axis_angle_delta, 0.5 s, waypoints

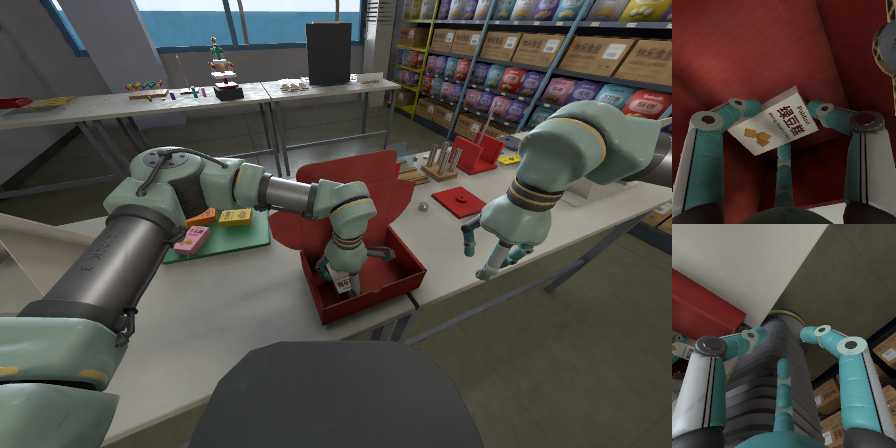R 382 -292 155, -1 0 -100, -89 -46 1, 44, tips 0 -30 146, 26 15 147, -25 15 147. L 426 -22 28, 4 2 -100, -93 -37 -4, 61, tips 0 38 146, 33 -19 146, -34 -19 146. Base. Head 0 42. Camera 109 -2 509, 73 0 -68, 0 -100 0

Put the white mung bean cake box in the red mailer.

right position: 0.0 0.0 0.0; rotation: -0.48 -0.88 0.00 0.1; gripper: 4.4; thumb: 0.0 0.0 0.0; index: 0.0 0.0 0.0; middle: 0.0 0.0 0.0
left position: 0.0 0.0 0.0; rotation: -0.04 -0.97 0.24 0.1; gripper: 7.3; thumb: 0.0 0.7 0.0; index: 0.5 -0.3 0.0; middle: -0.5 -0.3 0.0
base: 0.0 0.0 0.0
